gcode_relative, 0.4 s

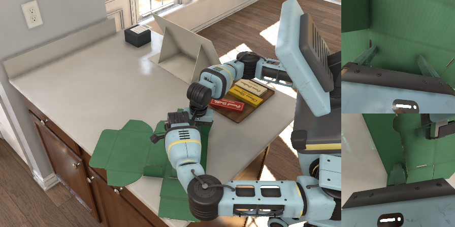R 501 -48 41, -1 0 -100, 98 21 -1, 0. L 538 92 15, 1 0 -100, 22 -98 0, 109. Base. Camera 283 851 969, 26 -70 -66, -94 -34 0

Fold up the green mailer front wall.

T1 G91 G1 X0.7 Y0.1 Z-0.3
T2 G91 G1 X0.0 Y0.0 Z0.0 A0.0 B0.0 C0.0 S110.0
